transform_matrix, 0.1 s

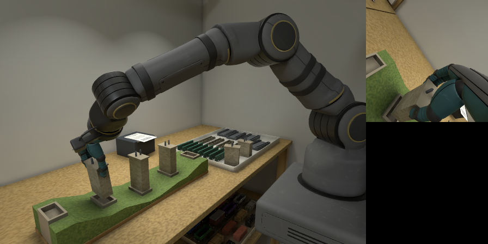R 464 397 969, 13 -16 -98, 99 2 13, 44, tips 13 10 105, 18 67 105, 3 67 105. Base. Camera 6 622 1181, 64 -74 -23, -76 -65 -1
matrix: -0.002 0.991 0.130 0.464 0.987 0.022 -0.157 0.397 -0.158 0.128 -0.979 0.969; gripper: 0.044; thumb: 0.013 0.010 0.105; index: 0.018 0.067 0.105; middle: 0.003 0.067 0.105
base: 0.000 0.000 0.000

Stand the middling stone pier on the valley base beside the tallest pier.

matrix: -0.012 0.992 0.123 0.465 0.987 0.031 -0.156 0.397 -0.159 0.120 -0.980 0.968; gripper: 0.030; thumb: 0.015 0.039 0.098; index: 0.017 0.049 0.101; middle: 0.004 0.056 0.103
